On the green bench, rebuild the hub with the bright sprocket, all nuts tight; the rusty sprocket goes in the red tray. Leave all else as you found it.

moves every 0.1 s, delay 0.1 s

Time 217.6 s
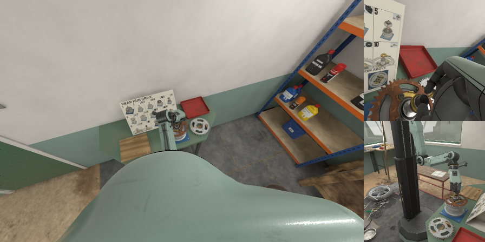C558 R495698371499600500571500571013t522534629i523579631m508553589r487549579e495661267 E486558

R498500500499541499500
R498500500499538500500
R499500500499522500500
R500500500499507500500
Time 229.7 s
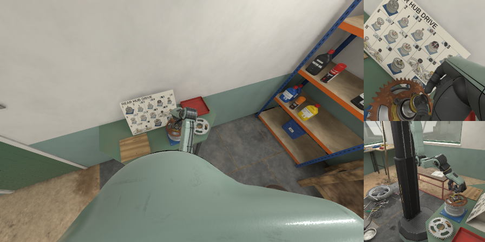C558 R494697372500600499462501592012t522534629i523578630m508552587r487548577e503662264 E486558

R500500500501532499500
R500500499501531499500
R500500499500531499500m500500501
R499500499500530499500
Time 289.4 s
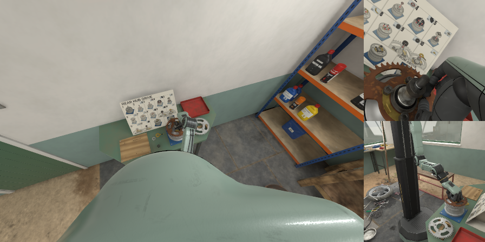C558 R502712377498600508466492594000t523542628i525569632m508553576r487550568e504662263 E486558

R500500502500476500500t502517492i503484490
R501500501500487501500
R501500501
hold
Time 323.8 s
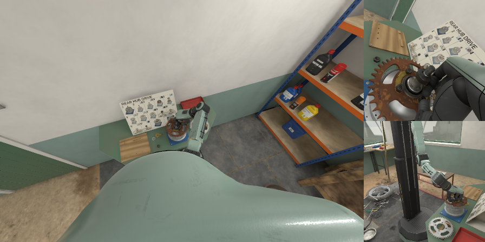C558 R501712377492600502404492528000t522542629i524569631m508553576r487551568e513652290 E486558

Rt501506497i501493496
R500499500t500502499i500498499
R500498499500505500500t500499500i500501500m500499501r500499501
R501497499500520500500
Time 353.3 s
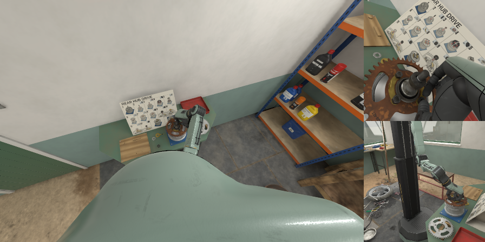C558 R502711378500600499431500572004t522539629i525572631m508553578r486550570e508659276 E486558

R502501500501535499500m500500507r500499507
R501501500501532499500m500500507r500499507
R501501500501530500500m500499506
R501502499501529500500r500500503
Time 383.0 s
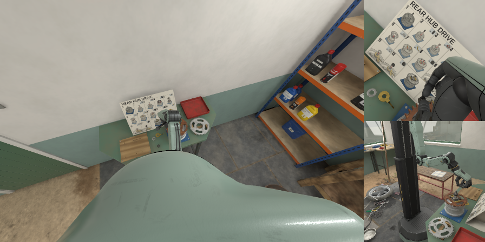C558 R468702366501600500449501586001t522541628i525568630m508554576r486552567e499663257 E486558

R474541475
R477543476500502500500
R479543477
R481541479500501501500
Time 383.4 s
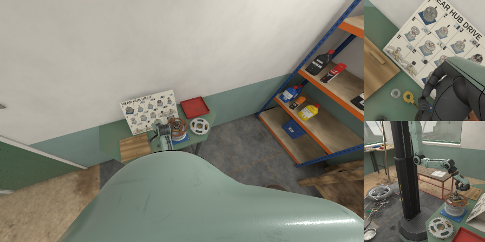C558 R457721355501600500452501588001t522541628i525568630m508554576r486552567e499664247 E486558

R485538482501502501500
R488534485
R491529489500501501500
R493524493
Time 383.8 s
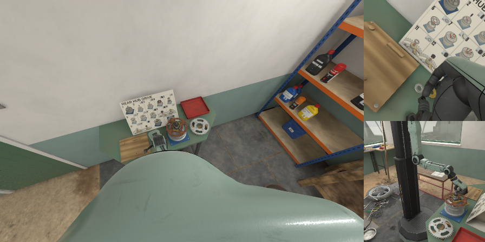C558 R450737347501600501454500589001t522541628i525568630m508554576r486552567e500664244 E486558

R496518496
R498514498
R500510499
R500506500
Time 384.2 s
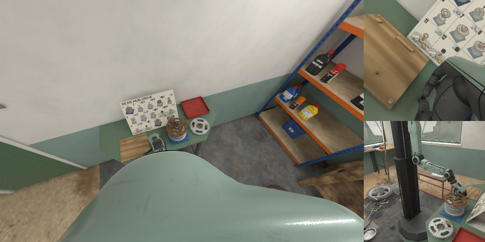C558 R449745346500600500454500589001t522541628i525568630m508554576r486552567e500664245 E486558

R500502501
hold
hold
Rt501507497i500495498
Rt500502499i500498499
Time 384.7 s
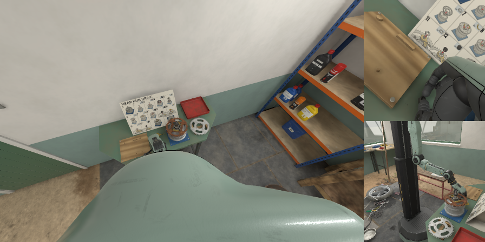C558 R449746346500600500454500589001t522541628i525568630m508554576r486552567e500664245 E486558

Rt500499500i500501500
hold
Rt500498500
Rt500497500i500504500m500499504r500498504
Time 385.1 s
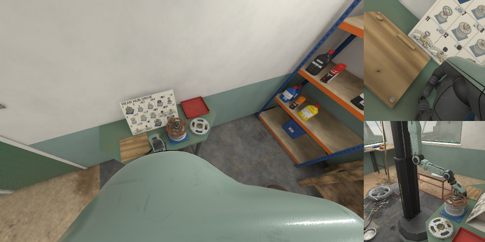C558 R449746346500600500454500589002t522541628i525569630m508554576r486552567e500664245 E486558

Rt500499500i499504500m500500507r500497507
Rm500500507r500497509
Rm500500507r500498507
R500499500m500499506r500499505
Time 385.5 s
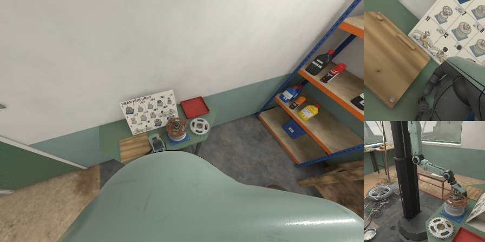C558 R449746346500600500454500589005t522539628i524573630m508553583r487549575e500664245 E486558

R500498500m500499505r500500503
R500495500m500500503
R500492500500501500500
R502487499500502500500r500500501
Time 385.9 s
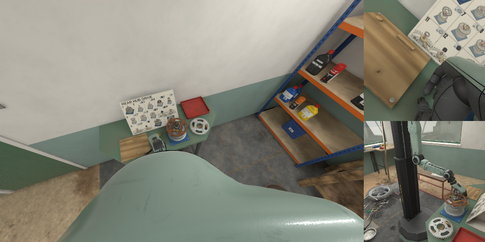C558 R449744346500600500454500589005t522539628i524573630m508552589r487548579e500664245 E486558

R504482498500505500500
R507476498500510500500
R511473497499515499500
R515470496499520499500
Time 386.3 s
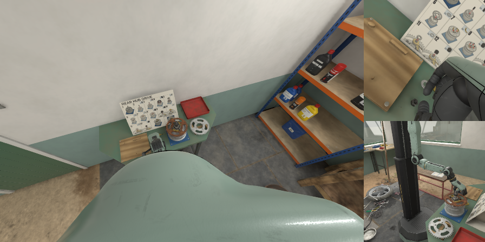C558 R451735345500600500465500594005t522539628i524573630m508552589r487548580e502664240 E486558

R518469496499523500500
R520468497499525500500
R520468499498525499500
R522470500498525499500
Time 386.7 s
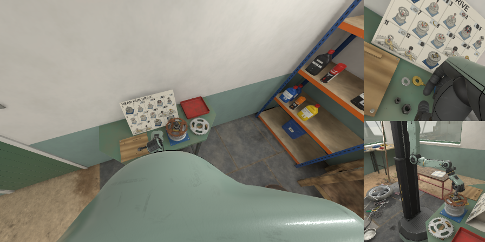C558 R459721343499600499500501600005t522539628i524573630m508552589r487548580e504664237 E486558

R524471502498525500500
R526475503498525500500
R528479504498525500500
R531484505498525500500
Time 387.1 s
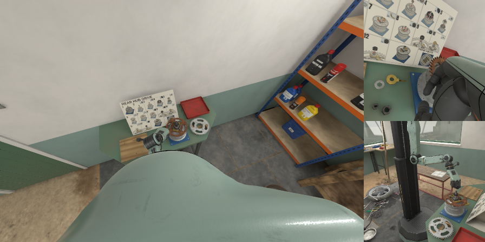C558 R470709344497600497537504593005t522539628i524573630m508552589r487548580e502664240 E486558

R533488506497524500500
R534492509498524500500
R533495513499525500500
R530497516498524500500
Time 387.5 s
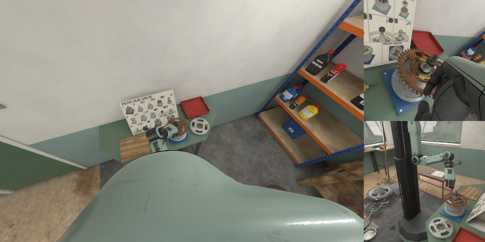C558 R485705347494600496568507573005t522539628i524573630m508552589r487548580e499664247 E486558

R527497519498523500500
R523498520499521500500
R519499520500518500500
R515501518500514499500
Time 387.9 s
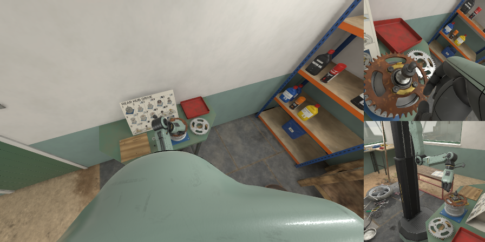C558 R496704355492600497588509546005t522539628i524573630m508552589r487548580e497663259 E486558

R511503515499512499500
R507506512499509500500
R505508508500505500500
R502508504
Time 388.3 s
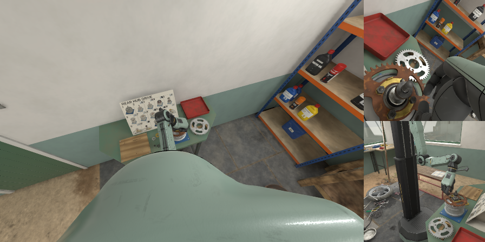C558 R500706361491600497595509531005t522539628i524573630m508552589r487548580e495661267 E486558

R500506501501501500500
hold
R500501499500500500500
R500500500
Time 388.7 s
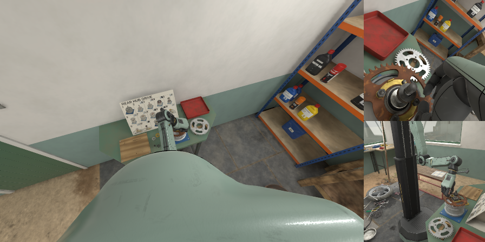C558 R500708362491600498595509529005t522539628i524573630m508552589r487548580e496661267 E486558

hold
R500500501500497500500
R499503502500484500500
R499507504500474500500
R500509503500476499500
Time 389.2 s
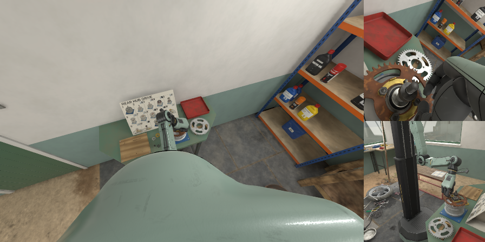C558 R500709362492600496589509544005t522539628i524573630m508552589r487548580e497662263 E486558

R500508502501483499500
R500507501501491500500
R499505501
R500502500
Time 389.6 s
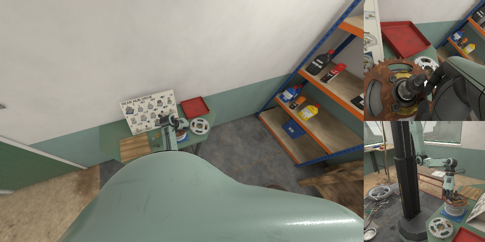C558 R500712363493600495578509562005t522539628i524573630m508552589r487548580e498663260 E486558

hold
hold
hold
Rt500503500i500496500
Rt500505500i500495500
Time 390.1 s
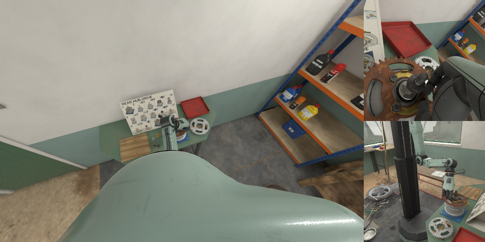C558 R500712363493600495578508562005t522539628i524573630m508552589r487548580e498663260 E486558

Rt500499500i500495500
Rt500499500i500495500
Ri500495500
Rt500502499i500499499
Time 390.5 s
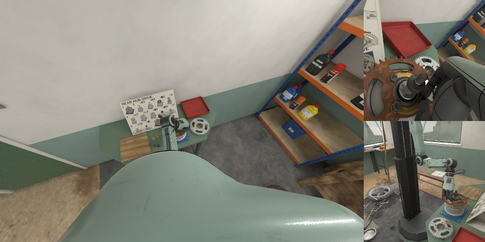C558 R500712363493600495578508562002t522539629i524568631m508552589r487548580e498663260 E486558

Rt501508496i501495496m500500498r500500498
Rt501514493i502490493m500500496r500500496
Rt502517492i503486491
Rm500500496r500500496
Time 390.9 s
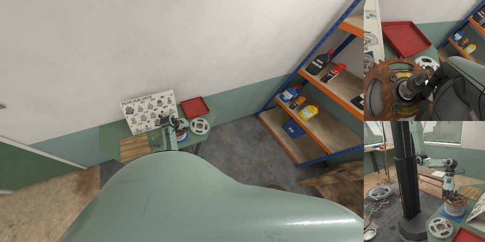C558 R500712363493600495578508562001t522540629i524568631m508553586r487548577e498663260 E486558

Rt501517492i503484491m500500496r500500497
R499500501500499500500m500500496r500500497
Rt501517491m500500496r500501497
R499501501500498500500m500500496r500501497
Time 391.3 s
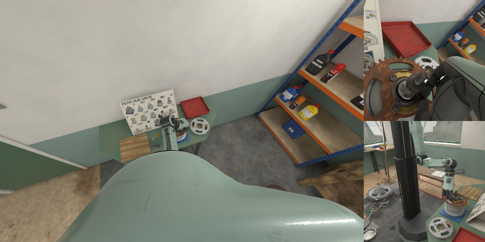C558 R500712363493600495577508563000t523541629i526568631m508553582r487548573e498663260 E486558

R499501502500494500500
R499501502499489500500m500501497r500501497
R499501502499482500500
R499501502500474500500
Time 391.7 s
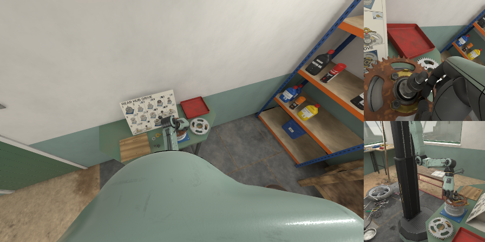C558 R500712364494600493569509572001t523541629i526567631m508553577r487550569e498663258 E486558

R499501502500469500500m500501499r500502498
R499500502500476500500
R500500501501489501500
hold
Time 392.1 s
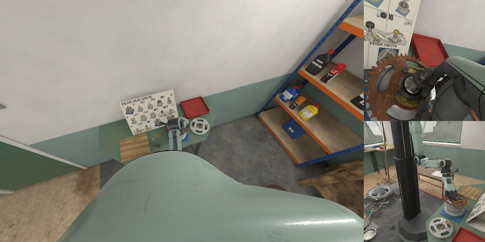C558 R500712364497600492538509592001t523541629i527567631m508555576r486552567e500664254 E486558

R499501500500500500500
hold
R499500500t500508496i500493496
R499498500t500499500i500499500
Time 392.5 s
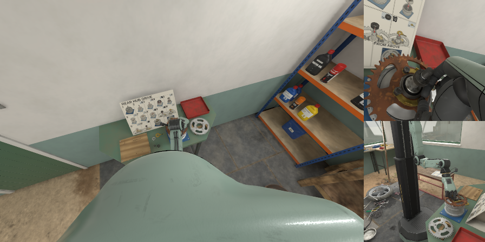C558 R500712364497600492538508592001t523541630i527567631m508555576r486552567e500664254 E486558

R499497500500509500500i500501500
R500497499500522500500t500499500
R500498498500531500500t500498500i500502500
R500499499500534500500t500497500i499506500m500499505r500498505
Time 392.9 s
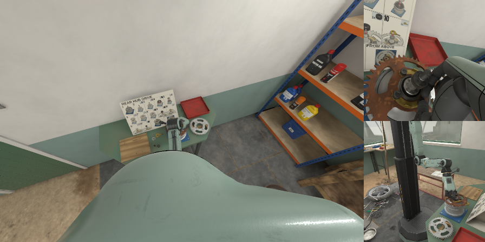C558 R500711364495600493557509582002t523540630i526568631m508555576r486552567e499663256 E486558

R500501499499536500500t499498499i498505499m500500507r500498506
R499503499499537500500t499500499m500500507r500499506
R499503499499533499500m500500507r500499507
R500502499499519499500t500501500m500499506r500499506
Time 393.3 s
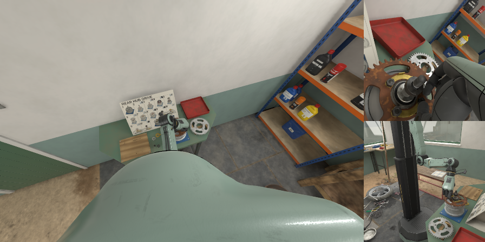C558 R500712363492600497591509540007t522538629i524573630m508554583r487550574e496661266 E486558

Rt500501500m500499505r500499505
R500500499500501500500r500499502
hold
R500500500
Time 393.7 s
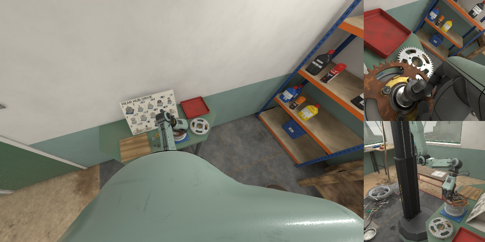C558 R500712363492600498595508530005t522539629i524573630m508553589r487549579e495661267 E486558

Rt500502500i500498500
Rt500505500i500495500
Rt500501500
Rt500499499i500495500
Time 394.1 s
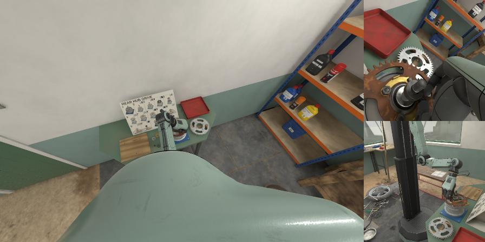C558 R500712363492600498595509530002t522540629i524570630m508553589r487548579e495661267 E486558

Rt500499499i500495500
Rt500499500i500495500
Rt501504499i501497498
Rt502511496i502493495m500500497r500501497
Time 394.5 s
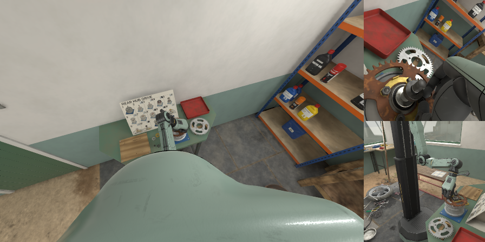C558 R500712363492600498595508530002t522539629i525566631m508553589r487548579e495661267 E486558

Rt502517492i503487491m500500496r500500496
Rt502517492i503486491
Rt502518491i503484490m500500496r500500497
R500500500500499500500m500500496r500500497
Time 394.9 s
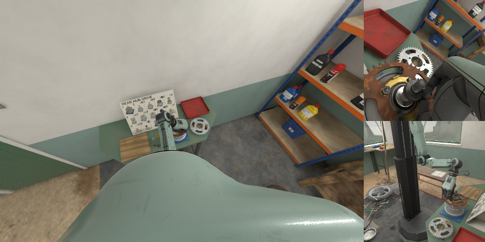C558 R500712363492600498595509530001t522540629i524567631m508553586r487548576e495661268 E486558

R500501500500498500500m500500496r500500497
Rm500500496r500501497
R500501500500497500500m500500496r500501497
R500501500500491500500
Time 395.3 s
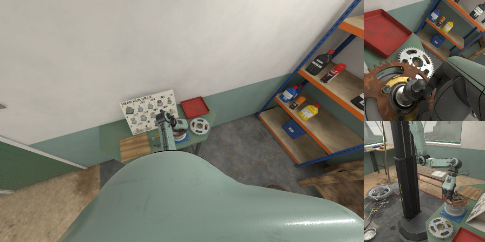C558 R500712363492600498594509532001t522540629i524567631m508553580r487549572e495661267 E486558

R500501501499484500500m500500497r500501497
R500501501500474500500
R500501502500467500500
R500501502500465500500m500501499r500501499
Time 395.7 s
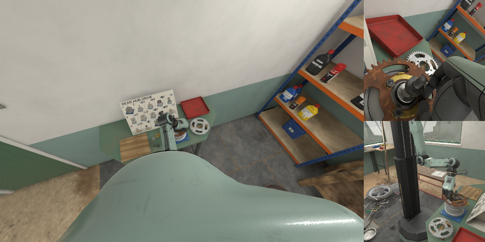C558 R500712363493600495580509559001t522540629i524567631m508553577r487550568e498663260 E486558

R500501501501466500500
R500501501501473500500
R500501501500486500500
hold
